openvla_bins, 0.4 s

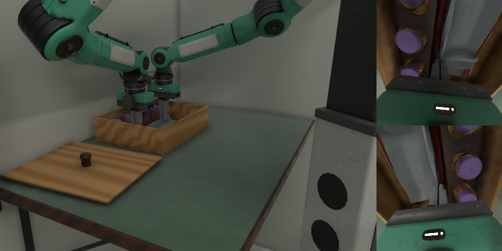R -87 -34 1182, -1 95 31, -88 -16 45, 2. L -163 10 1045, 0 95 31, 88 15 -45, 2. Base. Camera 371, 1 -95 -31

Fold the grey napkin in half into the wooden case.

128 128 128 128 128 128 46 128 128 128 128 128 128 45 128 128 128
